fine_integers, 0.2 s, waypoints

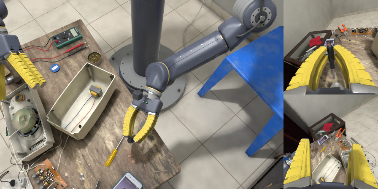R 606 -261 346, 74 45 -50, 28 -88 -38, 110. L 610 42 131, 92 -26 -31, -32 -93 -17, 17. Camera 844 107 946, -44 -7 -89, -16 99 1
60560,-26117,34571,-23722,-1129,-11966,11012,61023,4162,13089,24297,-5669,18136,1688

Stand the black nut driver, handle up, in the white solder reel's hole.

60561,-26120,34570,-23729,-1123,-11968,11020,57373,5561,15472,20929,-4474,21363,1108
